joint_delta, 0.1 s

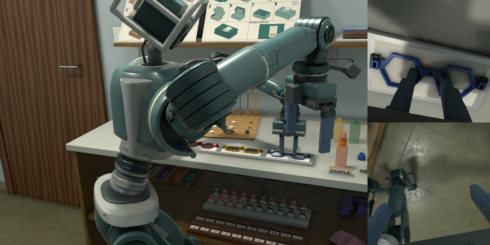R joints 36 117 -9 125 -54 100 -152, 252 -386 1087, 0 0 -100, -2 -100 0, 110. L joints 95 19 -111 80 -81 72 108, 515 79 828, 0 0 -100, 76 -65 1, 33. Torso joints 331. Base. Camera -191 -1003 1365, 27 91 -31, 95 -30 -5

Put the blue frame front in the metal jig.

R499500500500500500500500 L499498500496500500498495 B500500500
